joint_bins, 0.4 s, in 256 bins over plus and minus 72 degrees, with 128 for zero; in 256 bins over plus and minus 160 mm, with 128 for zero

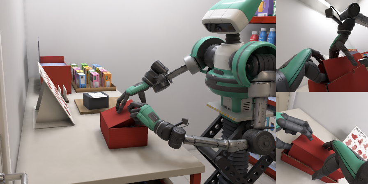R joints 58 23 -61 114 20 -98 65, 491 -8 997, 11 0 -99, 99 -2 11, 96, tips 15 -12 123, 21 107 124, 4 107 125, -13 107 122, -28 104 102. L joints 5 15 -3 102 120 -45 -77, 504 80 1008, 45 -84 -30, -37 13 -92, 44, tips 16 -13 124, 23 -72 125, 6 -72 125, -10 -41 66, -22 -40 58. Torso joints 294. Base. Camera 818 1285 1379, -26 -94 -22, -97 26 1

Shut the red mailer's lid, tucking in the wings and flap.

128 128 128 128 128 128 128 255 128 128 128 128 128 128 128 128 128 128 128 128 128 128 128 131 137 129 129 125 124 134 103 127 126 128 128 128 128 128 128 128 128 128 128 128 128 128 128 128 128 128
